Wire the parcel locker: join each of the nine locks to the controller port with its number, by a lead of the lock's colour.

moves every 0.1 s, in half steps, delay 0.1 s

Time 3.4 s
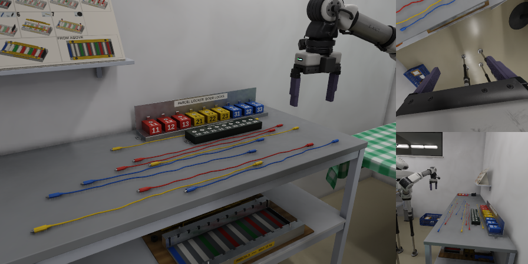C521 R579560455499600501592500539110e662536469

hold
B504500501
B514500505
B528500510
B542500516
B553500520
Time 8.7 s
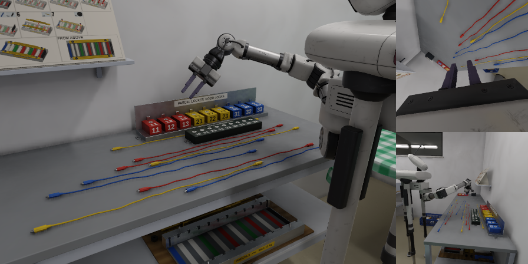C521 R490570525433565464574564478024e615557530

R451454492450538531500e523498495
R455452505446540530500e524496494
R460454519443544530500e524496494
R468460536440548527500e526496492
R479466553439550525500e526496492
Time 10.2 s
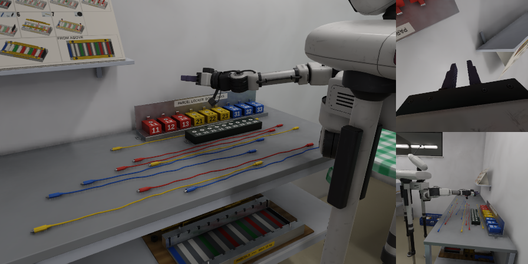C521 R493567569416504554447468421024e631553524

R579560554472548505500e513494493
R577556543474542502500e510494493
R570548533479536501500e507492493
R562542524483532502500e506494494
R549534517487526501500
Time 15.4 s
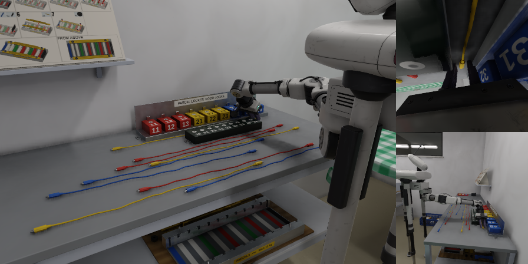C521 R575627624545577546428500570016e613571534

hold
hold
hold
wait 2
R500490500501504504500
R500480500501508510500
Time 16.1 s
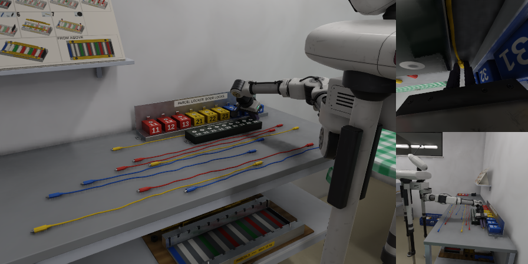C521 R575627624545577546428500570011e613570534

R501464499501514518500
R501452499502518523500
R500442500502522528500e513476493
R500438500504526530500e509474495
R499436499502526531500e510476493
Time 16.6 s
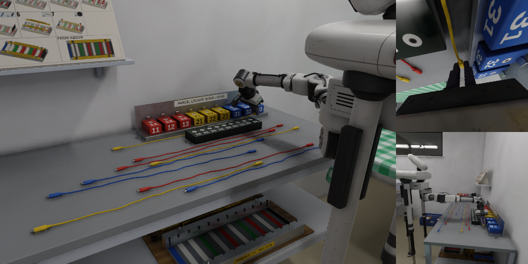C521 R575616624536583542440486579011e616566532

R494438497502526531500e507478493
R489440497503526533500
R486442497505526531500
R483444497503526533500
R479448495502526531500
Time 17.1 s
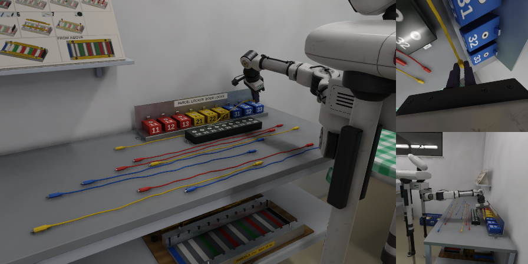C521 R573601623521590538466471589011e617561531

R473454492502526531500
R466462491503524533500
R463468491503524533500
R461474491503526533500
R456480489504526530500e506496497
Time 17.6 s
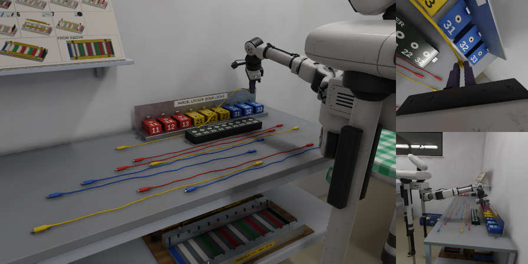C521 R565590621503593537496463593011e618560531

R452484488504526530500
R449484487503524533500
R448486486503524533500
R448490486503526533500
R445492486503526533500
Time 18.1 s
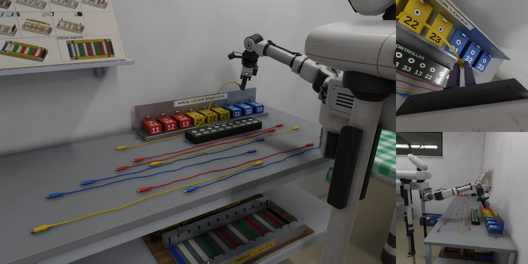C521 R553586617487590541527463589011e620562531

R445494489503526533500
R444494487503524533500e507514502
R445494486502524531500e504510502
R444494485502524531500
R444494487503526533500
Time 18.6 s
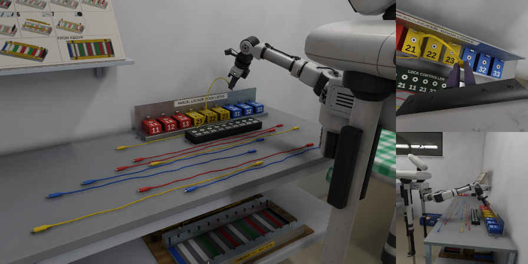C521 R539585614472583548555473579011e621566531

R444496487503526533500
R444496487503526533500
R444498487503526533500
R444504487503524533500e491516505
R445514489502524531500
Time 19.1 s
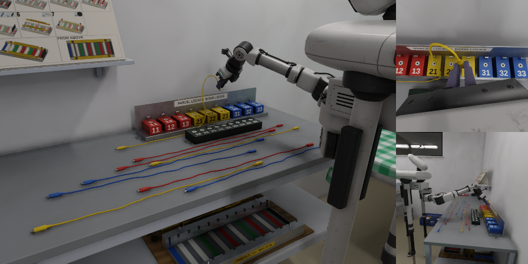C521 R525584611462572558577490563011e620571532

R451538495502520526500
R460562502502516520500
R476576506503508511500
R488574508e500538503
R496558504e500528500
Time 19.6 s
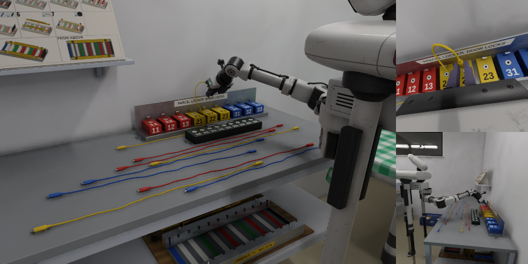C521 R515596610458564564585503552011e618582533

R500542503e500522500
R500524500e500514500
hold
hold
hold
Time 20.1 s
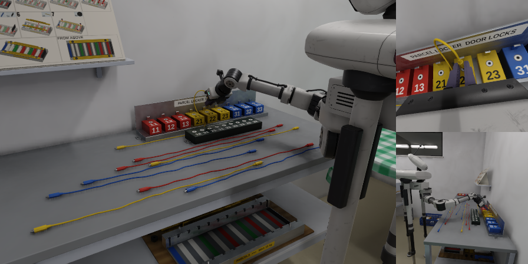C521 R515604611458564564585503552011e619584533

hold
hold
R499512501500502500500
R497522503
R494528503
